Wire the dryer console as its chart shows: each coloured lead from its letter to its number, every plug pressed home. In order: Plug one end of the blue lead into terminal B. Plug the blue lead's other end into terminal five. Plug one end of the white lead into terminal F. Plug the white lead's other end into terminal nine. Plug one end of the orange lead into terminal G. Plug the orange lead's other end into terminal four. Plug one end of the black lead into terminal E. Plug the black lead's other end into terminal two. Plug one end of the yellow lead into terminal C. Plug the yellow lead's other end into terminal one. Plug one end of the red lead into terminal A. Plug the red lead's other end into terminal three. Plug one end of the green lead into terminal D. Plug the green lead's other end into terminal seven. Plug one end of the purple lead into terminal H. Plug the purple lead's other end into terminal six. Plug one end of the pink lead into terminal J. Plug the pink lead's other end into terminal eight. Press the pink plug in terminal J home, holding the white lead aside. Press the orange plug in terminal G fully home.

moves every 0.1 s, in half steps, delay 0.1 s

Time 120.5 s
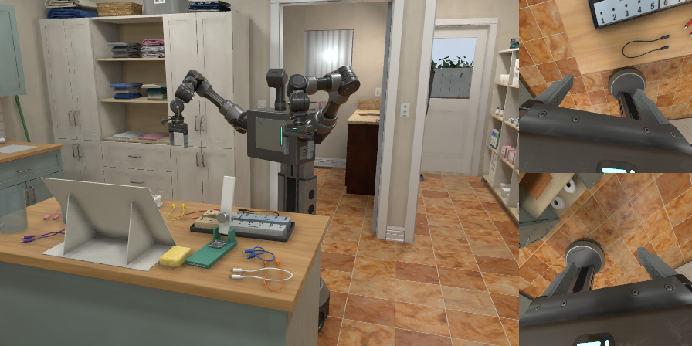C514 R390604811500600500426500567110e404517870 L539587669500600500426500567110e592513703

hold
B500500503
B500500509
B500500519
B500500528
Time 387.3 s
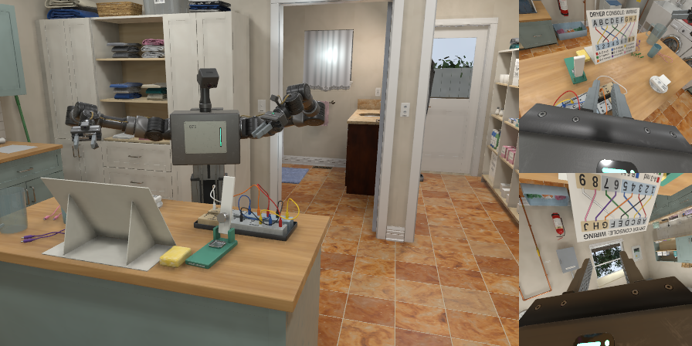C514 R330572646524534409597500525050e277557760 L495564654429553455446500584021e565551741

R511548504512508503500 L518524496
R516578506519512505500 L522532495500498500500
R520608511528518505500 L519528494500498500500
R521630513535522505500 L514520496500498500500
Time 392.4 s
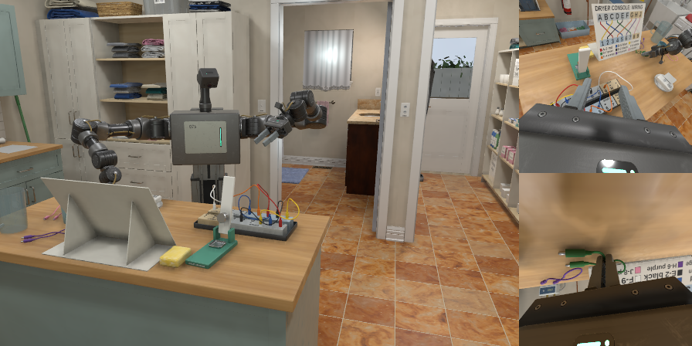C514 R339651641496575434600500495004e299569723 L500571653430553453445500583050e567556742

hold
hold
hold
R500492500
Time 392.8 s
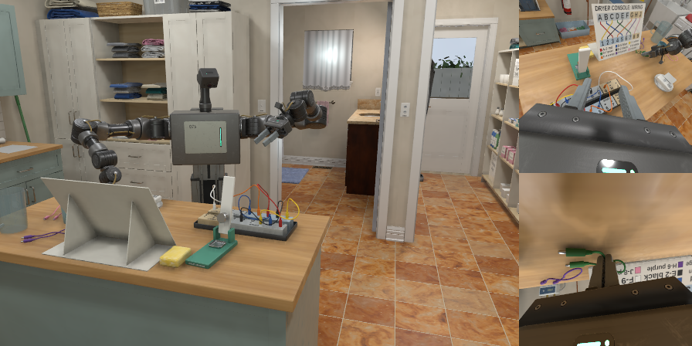C514 R339651641496575434600500495002e299569723 L500571653430553453445500583050e567556742

R500482500499500498505
R500456500e497470508
R499428503500498500500
R496400502498496501505
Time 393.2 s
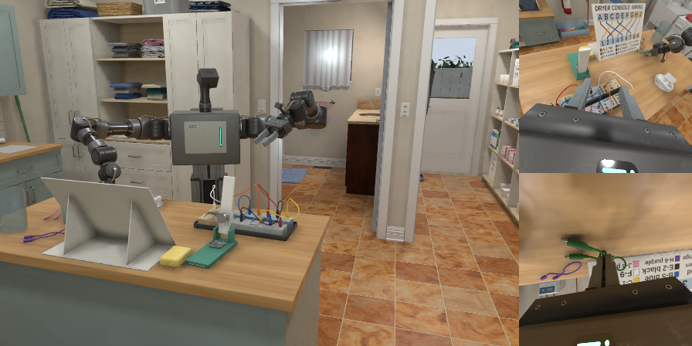C514 R339645641497574433600499495003e298567724 L500571653430553453445500583050e567556742

R491386500494490501500
R477382497482474499500
R462386499470456496500
R445390500456436489500
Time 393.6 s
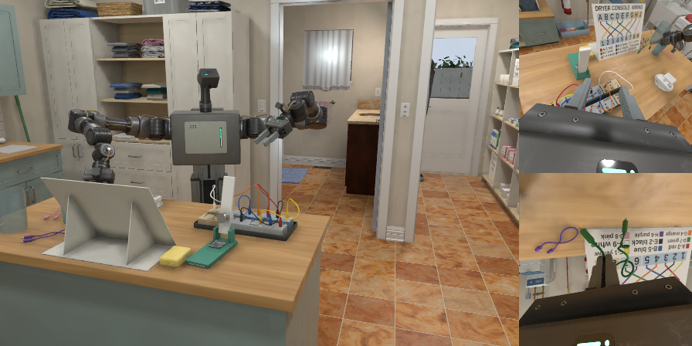C514 R336622640506569428600500509003e292559732 L500571653429553453445500583050e567556742

R435392502446424482500e423554629
R433396505446424476500
R440400509450426471500
R448410510459432470500
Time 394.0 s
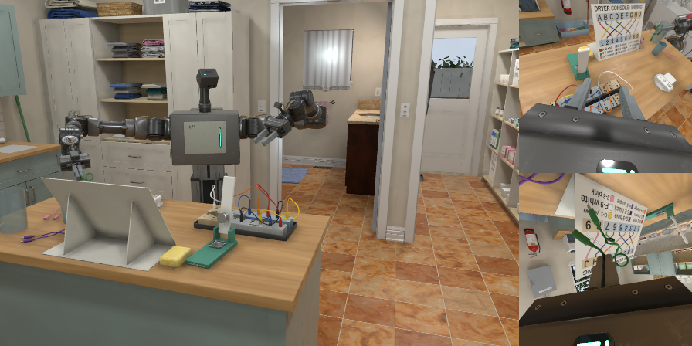C514 R324600641553537424582498557003e277567756 L499570654430553453445500583050e567556742

R450420511467440469500
R457442512476454475500 L499502498
R474472511487472486500
R490488507494488492500
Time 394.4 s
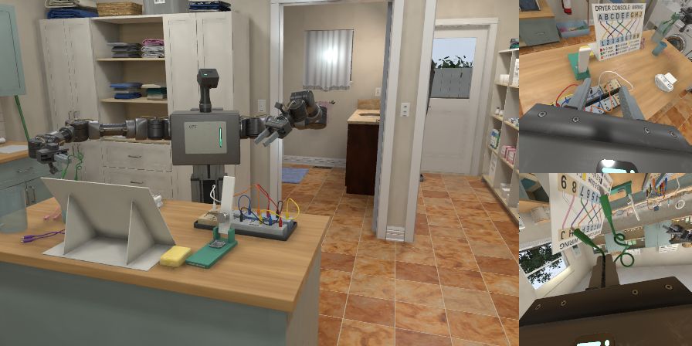C514 R314585643583511445555500583003e279572751 L500571653430553453445500583050e567556742

R499496503498496496500 L501498502
L503498503
hold
hold
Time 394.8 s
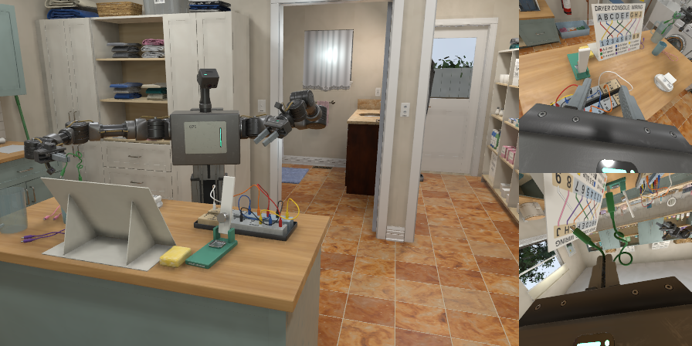C514 R314584644585508448552500585003e280574749 L500571653430553453445500583050e567556742

hold
hold
hold
hold
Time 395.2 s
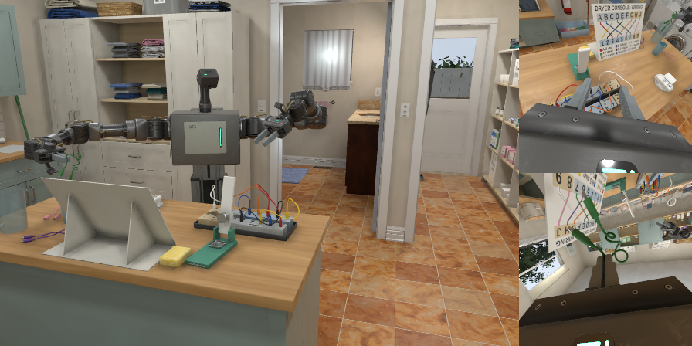C514 R313584644585508448552500585003e280574749 L500571653430553453445500583050e567556742

hold
hold
L500500500
hold
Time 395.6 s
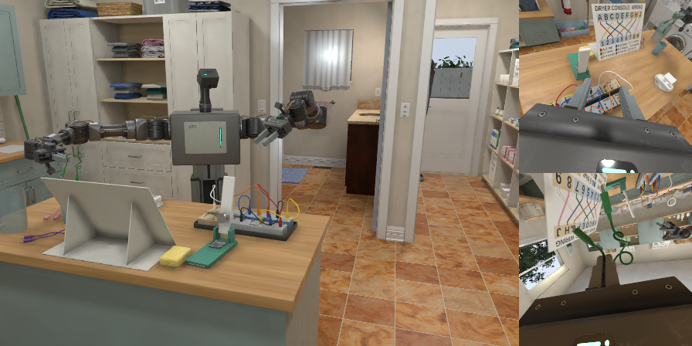C514 R314584644585508448552500585003e280574749 L500571653430553453445500583050e567556742

hold
hold
hold
hold
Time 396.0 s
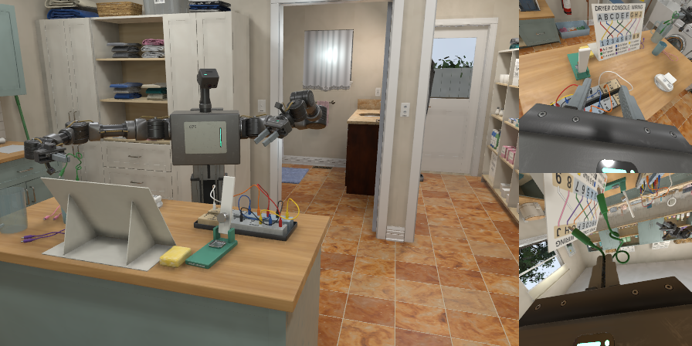C514 R314584644585508448552500585003e280574749 L500571653430553453445500583050e567556742

hold
hold
hold
hold
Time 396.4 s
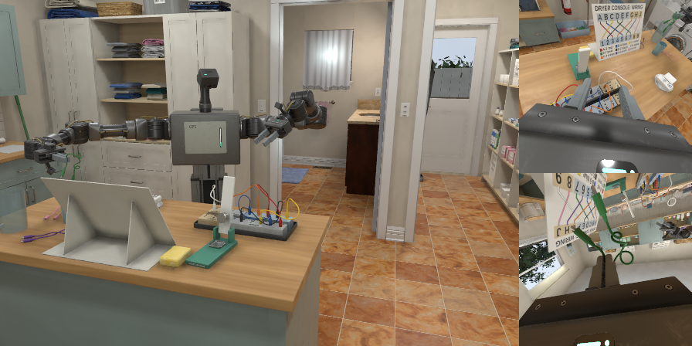C514 R314584644585508448552500585003e280574749 L500571653430553453445500583050e567556742

hold
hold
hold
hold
